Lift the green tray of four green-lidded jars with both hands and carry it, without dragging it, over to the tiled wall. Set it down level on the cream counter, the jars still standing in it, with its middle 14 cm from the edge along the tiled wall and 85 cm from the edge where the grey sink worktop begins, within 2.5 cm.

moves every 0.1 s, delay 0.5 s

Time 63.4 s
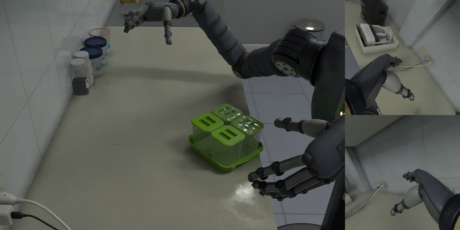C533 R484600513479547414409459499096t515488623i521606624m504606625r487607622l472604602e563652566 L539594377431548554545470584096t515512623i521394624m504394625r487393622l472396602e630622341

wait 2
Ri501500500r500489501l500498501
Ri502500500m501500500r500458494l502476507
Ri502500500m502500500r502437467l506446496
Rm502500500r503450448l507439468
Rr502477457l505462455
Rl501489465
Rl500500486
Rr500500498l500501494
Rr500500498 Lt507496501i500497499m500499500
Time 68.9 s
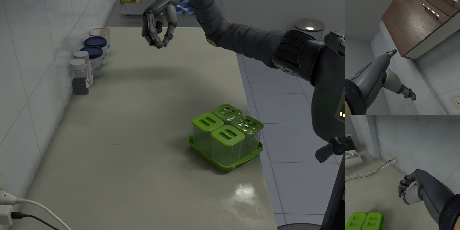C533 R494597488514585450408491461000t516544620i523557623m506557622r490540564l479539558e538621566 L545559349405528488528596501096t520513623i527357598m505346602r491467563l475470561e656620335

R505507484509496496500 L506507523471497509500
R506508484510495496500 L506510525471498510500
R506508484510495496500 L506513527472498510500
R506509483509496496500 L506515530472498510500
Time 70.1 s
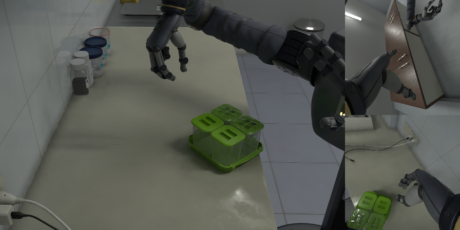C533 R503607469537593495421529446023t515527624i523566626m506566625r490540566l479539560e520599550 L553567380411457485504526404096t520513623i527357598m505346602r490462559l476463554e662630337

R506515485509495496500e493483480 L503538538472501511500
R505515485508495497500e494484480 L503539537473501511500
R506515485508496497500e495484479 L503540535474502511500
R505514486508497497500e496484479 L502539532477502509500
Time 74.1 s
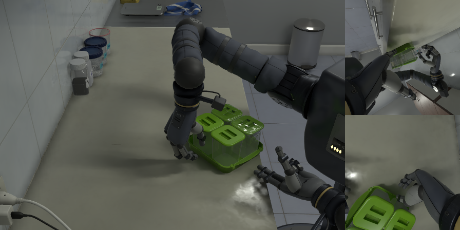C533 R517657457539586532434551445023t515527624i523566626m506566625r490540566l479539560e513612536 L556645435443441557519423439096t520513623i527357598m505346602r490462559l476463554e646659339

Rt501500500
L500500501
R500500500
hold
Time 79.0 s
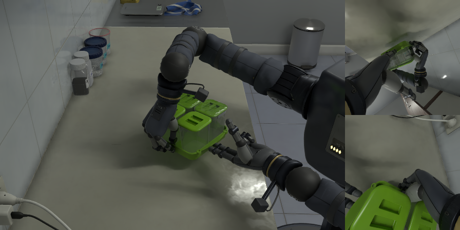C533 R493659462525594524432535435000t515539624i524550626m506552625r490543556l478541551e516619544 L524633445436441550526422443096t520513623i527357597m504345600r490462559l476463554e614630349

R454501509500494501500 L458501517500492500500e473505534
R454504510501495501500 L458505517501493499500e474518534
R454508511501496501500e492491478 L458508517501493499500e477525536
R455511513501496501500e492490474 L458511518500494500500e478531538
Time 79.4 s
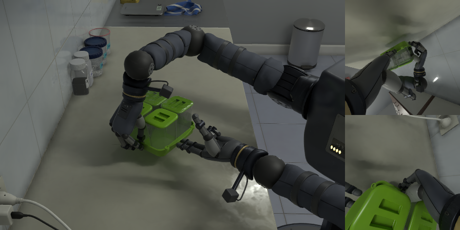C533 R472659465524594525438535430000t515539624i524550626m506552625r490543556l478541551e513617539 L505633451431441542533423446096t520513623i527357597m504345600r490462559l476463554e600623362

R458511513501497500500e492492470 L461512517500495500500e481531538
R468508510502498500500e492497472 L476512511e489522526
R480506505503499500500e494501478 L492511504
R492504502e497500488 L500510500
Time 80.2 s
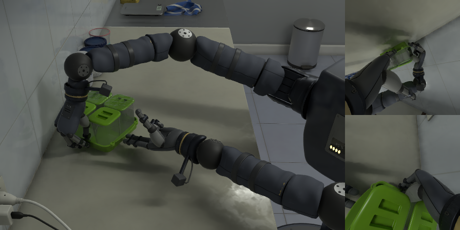C533 R437666474521593529446536424000t515539624i524550626m506552625r490543556l478541551e506613519 L474640463425441531541423452096t520513623i527357598m504346601r490462559l476463554e583640389

hold
L500501500
R500501500t511551460i490471482m497476482
hold
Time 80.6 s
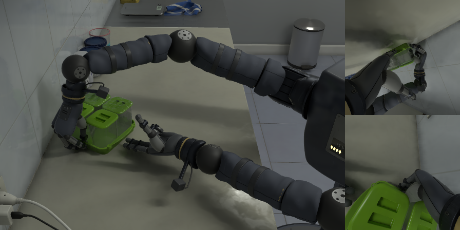C533 R436667474519594527446534423000t515539624i524550626m506551625r490543556l478541551e506612519 L474643463425441531541423452096t520513623i527357598m504346601r490462559l476463554e583643389

R500499500
hold
hold
hold
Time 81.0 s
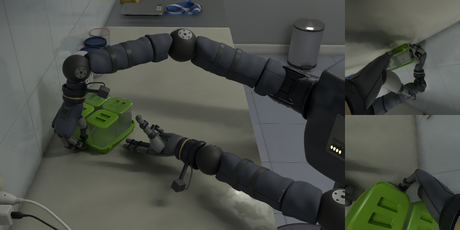C533 R436667474519594527445534423000t515539624i524550626m506551625r490543556l478541551e506612519 L474644463425441531541423452096t520513623i527357598m504346601r490462559l476463554e583643389

Rt509547468i492475485m498479486 L505502497
R501501499t503522491i497489495m499491495 L509504494
R500500499501500499500t500499500i500501500m500501500 L514504489
R500499499503500498500t500498500i500502500m500502500 L519501486
R499498498504500497500t500498499i499503500m500503500 L519494485e510496477
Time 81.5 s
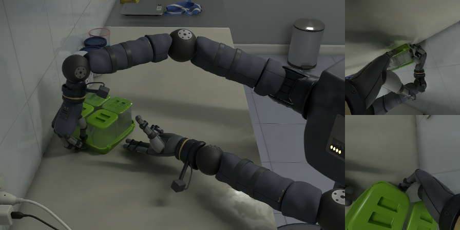C533 R436667474519594528446534423000t515539624i524550626m506551625r490543556l478541551e506612519 L474644463425441531541423452096t520513623i527357598m504346601r490462559l476463554e583643389

R499495497504500497500t500498499i500504500m500504500 L518488487
R497486494504500497500t500493499i500511500m500510500r500499504l500500502 L517486489
R495477491504500498500t500490500i500512500m500510501l500499503 L515485490e510491482
R498466488503500498500t500491500m500508500r500498507l501498506 L513486491
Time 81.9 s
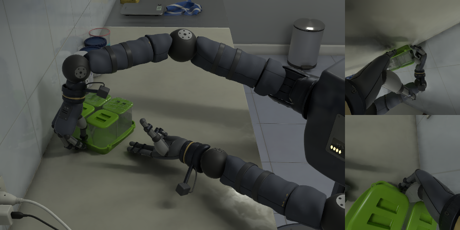C533 R436667474520594528446534423000t515538624i525551626m506552625r490543556l478541551e506612518 L478645460425441531541422452096t520513623i527357598m504346601r490462559l476463554e585643385

R502458488503500498500t500497501 L511486491
R506457490502500499500t500501501r500501503l500500503 L510487493
R509461493502500499500r500500502l500500502 L509489494
R509466495t500502500r500500502 L507491495
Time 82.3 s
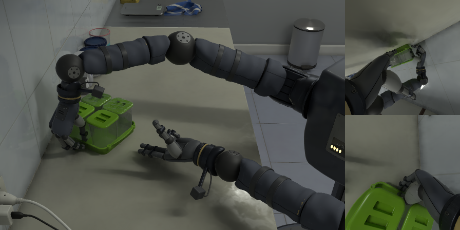C533 R435664473524591533447541426009t515533624i524556626m506558625r490543557l478541551e505611510 L486641454425442531541422452096t520513623i527357598m504346601r490462559l476463554e589639375

R508472495501500499500 L506493496
R507478496l501500501 L505494497
R506483496r500499501 L504495497
R504488498 L503497498
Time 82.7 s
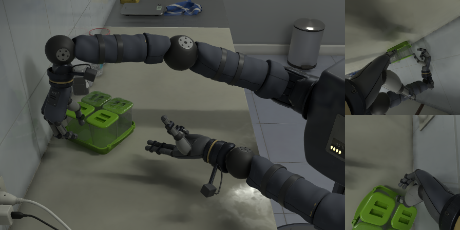C533 R436645468526589537448545427024t515526625i524566626m506566625r490541563l478540557e506606494 L492635450425441531541422452096t520513623i527357598m504346601r490462559l476463554e593633369

R502493499l500500501 L502498499
hold
R501500500
hold
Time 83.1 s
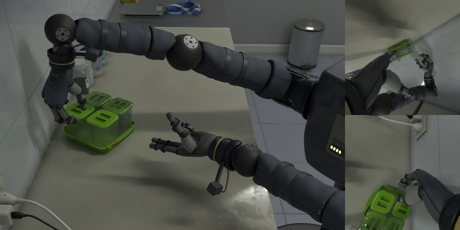C533 R439634466527589538449547428023t515528625i524566626m506566625r490541565l478539559e507604489 L494632449425441531541423452096t520513623i527357598m504346601r490462559l476463554e595631367

hold
hold
hold
hold
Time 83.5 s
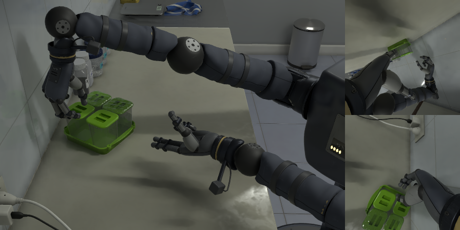C533 R440631466527588538449547428023t515528625i524566626m506566625r490540566l478539560e508603485 L495631448425441531541423452096t520513623i527357598m504346601r490462559l476463554e595630366

hold
hold
hold
hold
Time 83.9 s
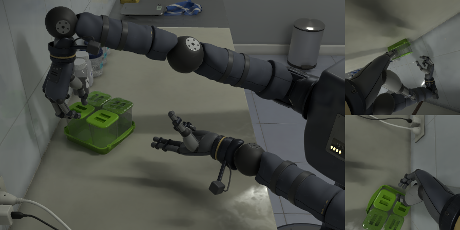C533 R440631466527588538449547428023t515528625i524566626m506566625r490540566l478539560e508603485 L495631448425441531541423452096t520513623i527357598m504346601r490462559l476463554e595630366

hold
hold
hold
hold
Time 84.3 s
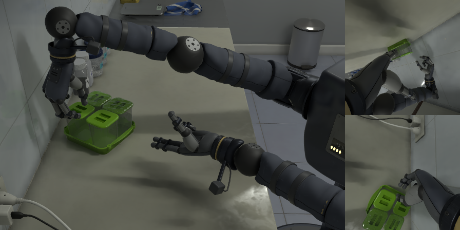C533 R440631466527588538449547428023t515528625i524566626m506566625r490540566l478539560e508603485 L495631448425441531541423452096t520513623i527357598m504346601r490462559l476463554e595630366

hold
hold
hold
hold
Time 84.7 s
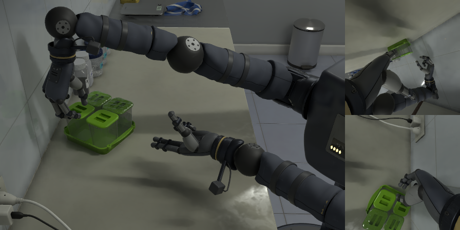C533 R440631466527588538449547428023t515528625i524566626m506566625r490540566l478539560e508603485 L495631448425441531541423452096t520513623i527357598m504346601r490462559l476463554e595630366

done
